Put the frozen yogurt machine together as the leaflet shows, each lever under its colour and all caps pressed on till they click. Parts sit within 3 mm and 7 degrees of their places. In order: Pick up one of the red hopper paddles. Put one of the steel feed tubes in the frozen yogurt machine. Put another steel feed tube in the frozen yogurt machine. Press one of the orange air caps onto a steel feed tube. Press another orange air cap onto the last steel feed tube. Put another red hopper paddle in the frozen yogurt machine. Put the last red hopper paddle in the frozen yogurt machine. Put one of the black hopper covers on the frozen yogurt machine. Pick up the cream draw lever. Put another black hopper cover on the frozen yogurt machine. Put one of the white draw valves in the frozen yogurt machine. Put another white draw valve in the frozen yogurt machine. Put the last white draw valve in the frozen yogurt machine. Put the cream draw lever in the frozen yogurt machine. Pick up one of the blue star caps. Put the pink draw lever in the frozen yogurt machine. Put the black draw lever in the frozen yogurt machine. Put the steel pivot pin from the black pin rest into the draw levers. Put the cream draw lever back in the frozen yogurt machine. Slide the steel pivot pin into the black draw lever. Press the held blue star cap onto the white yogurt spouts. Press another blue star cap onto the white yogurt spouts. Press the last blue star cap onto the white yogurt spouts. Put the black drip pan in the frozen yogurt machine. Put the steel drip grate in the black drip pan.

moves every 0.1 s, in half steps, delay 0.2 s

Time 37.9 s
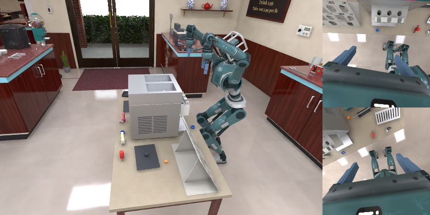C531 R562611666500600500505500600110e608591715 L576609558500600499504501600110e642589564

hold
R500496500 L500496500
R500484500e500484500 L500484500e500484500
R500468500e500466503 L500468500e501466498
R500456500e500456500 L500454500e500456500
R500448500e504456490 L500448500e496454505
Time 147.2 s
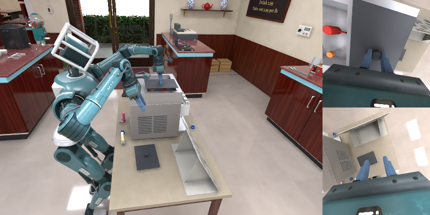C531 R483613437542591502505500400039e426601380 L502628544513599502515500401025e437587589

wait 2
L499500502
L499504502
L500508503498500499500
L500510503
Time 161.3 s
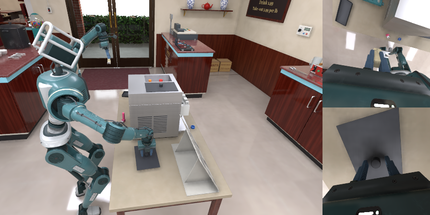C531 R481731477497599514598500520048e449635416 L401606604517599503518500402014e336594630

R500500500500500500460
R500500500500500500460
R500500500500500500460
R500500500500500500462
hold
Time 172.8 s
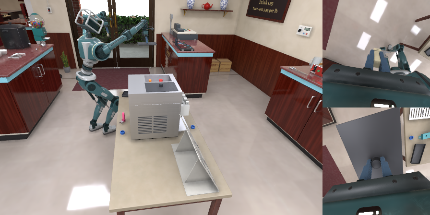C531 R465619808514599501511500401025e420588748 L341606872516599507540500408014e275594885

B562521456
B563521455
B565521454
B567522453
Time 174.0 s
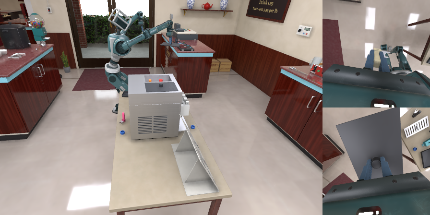C531 R536619804514599495468500405025e471588768 L450606914517599500497500400014e397594954

B572523449
B571523450
B570523450
B569523451
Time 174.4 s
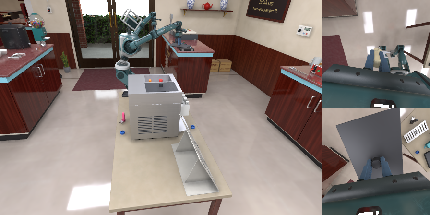C531 R557619796513599493456500410025e485588769 L487606917517599497484500401014e434594963

B569523451
B568523452
B566522453
B564521454
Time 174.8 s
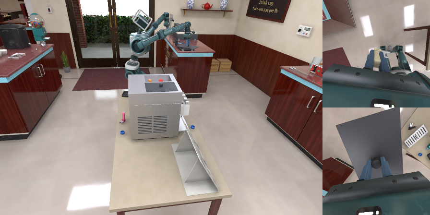C531 R582619782512599491441500419025e509588768 L534606914516599495467500406014e495594968

B562521456
B561521457
B560520458
B557519459
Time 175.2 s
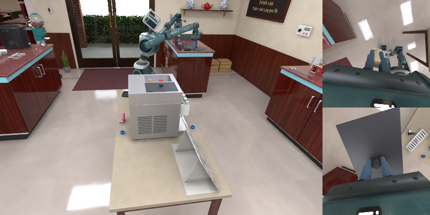C531 R600619768510599490430500428025e526588764 L571606905515599493454500411014e539594964

B554518461
B552518463
B550518465
B548517466
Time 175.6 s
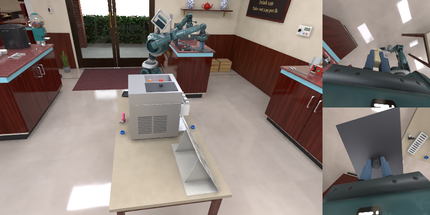C531 R613619755509599489423500436025e537588760 L599606894514599491445500417014e569594958

B544515468
B541514470
B538513473
B536513475
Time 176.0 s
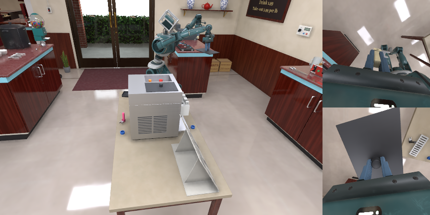C531 R626619740507599488416500446025e551588754 L627606880513599489436500423014e608594946

B532512477
B528511480
B525509482
B522508484
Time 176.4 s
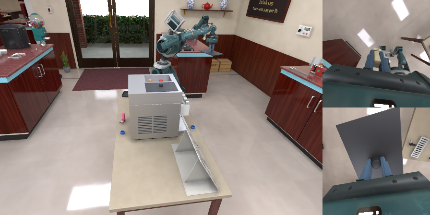C531 R633619730507599487412500452025e559588749 L645607869512599488430500428014e629594937

B519507487
B515505490
B511504492
B508503494
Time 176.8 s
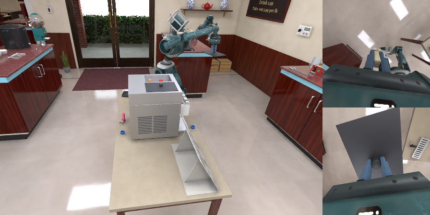C531 R636619723506599487410500456025e563588746 L655606862512599488427500432014e641594931

B504502497
hold
hold
hold
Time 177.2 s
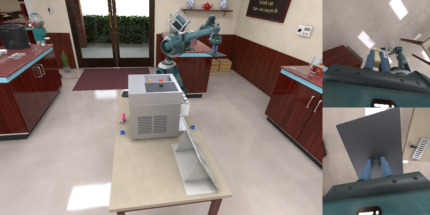C531 R638619721506599487410500457025e565588745 L658607860512599488426500433014e644594929

hold
hold
hold
hold
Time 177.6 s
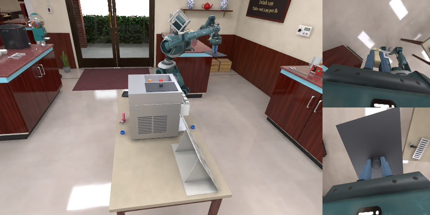C531 R637619721506599487410500457025e564588745 L657606860512599487426500433014e644594929

B502501498
B505502495
B509504490
B514506485
B518508481
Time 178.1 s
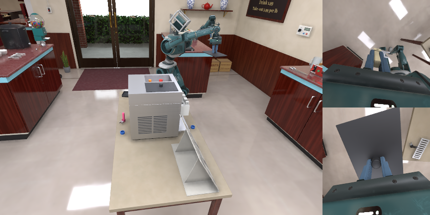C531 R637619720506599487409500459025e565588744 L660606858512598487425500434014e648594927

B522510478
B525511474
B529512469
B533514465
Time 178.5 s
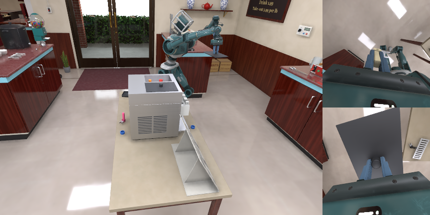C531 R638619711505599486406500465025e568588741 L670606848511598486421500439014e662594918

B537515462
B540516458
B543518454
B546519451
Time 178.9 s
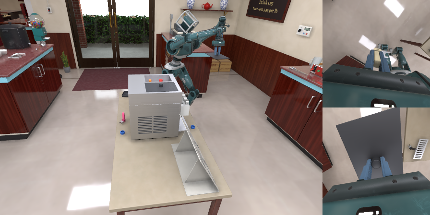C531 R638619699503599486403500474025e570588737 L683606832509599486415500447014e680594905

B550520449
B553521446
B555522442
B557522440
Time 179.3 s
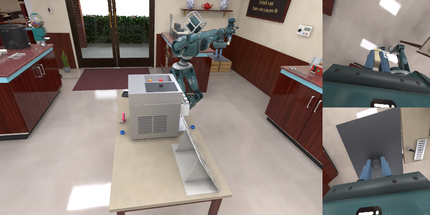C531 R635619678501599486400500492025e576588726 L703606801507599484407500463014e715594870

B560523438
B562524436
B564525434
B566526432
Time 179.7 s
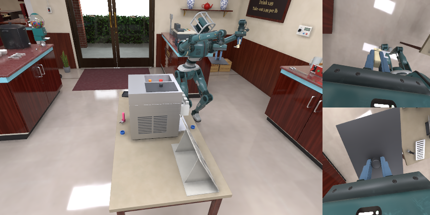C531 R628619656498599486401500511025e578588714 L717606763504599483402500481014e742594829

B567526431
B568526429
B569526428
B569526429
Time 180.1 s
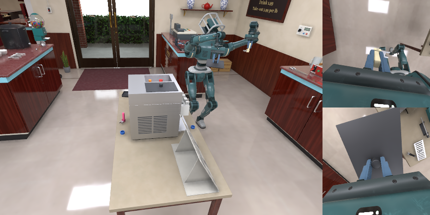C531 R615618633495599486405500531025e579588700 L725606719500599483400500502014e763594778

B570526428
B570526428
B569526427
B569526428
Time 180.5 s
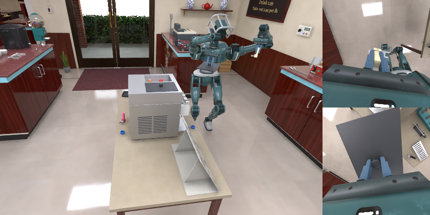C531 R597619613492599488414500552025e576588686 L723606673496599483403500524014e773594722

B569527429
B568526430
B566525431
B565525433
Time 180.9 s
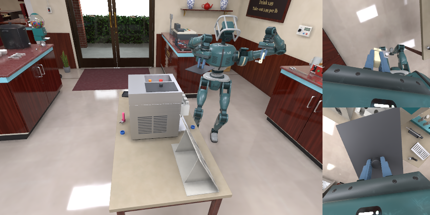C531 R575619597490599490428500569025e571588674 L711607628493599485411500545014e771594665

B563525435
B562524436
B559523438
B557522440
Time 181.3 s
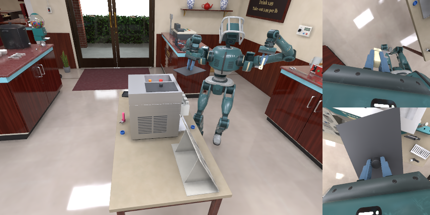C531 R552619587488599492443500582025e563588663 L692607590490599486421500562014e758594615

B555522443
B552521446
B548520449
B546518452
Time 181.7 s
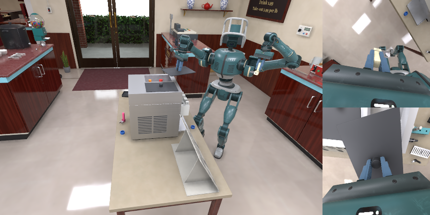C531 R533619583487599494456500590025e557588657 L672606564488599488432500573014e743594583

B543517455
B539516459
B536515462
B532514467
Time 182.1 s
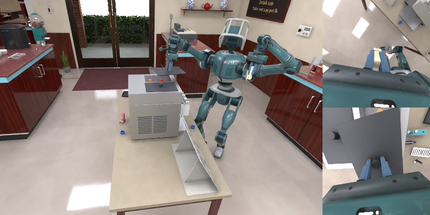C531 R513619582486599496471500596025e548588650 L647606541486599490445500583014e717594544

B528512470
B524511474
B520509478
B517507483
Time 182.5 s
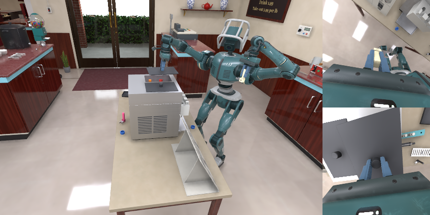C531 R502619583486599498480500598025e543588648 L631606529485599492453500588014e702594526

B513505487
B509504491
B504502495
hold
